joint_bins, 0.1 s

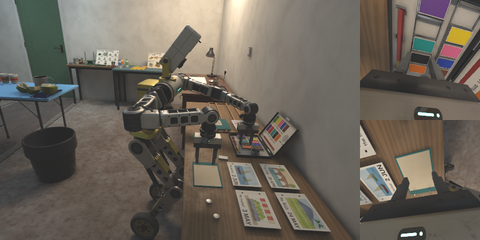R joints 116 90 -112 113 -89 93 -78, 343 -426 97, 0 0 -100, -98 -19 0, 60. L joints 81 -8 -85 44 79 -88 -27, 534 -54 23, 1 0 -100, 98 19 1, 46. Torso joints 312. Base. Camera 402 -1204 596, -21 90 -38, 97 24 4

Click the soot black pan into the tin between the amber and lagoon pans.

128 128 128 128 128 128 128 138 127 127 128 126 127 129 127 83 128 128 128 128
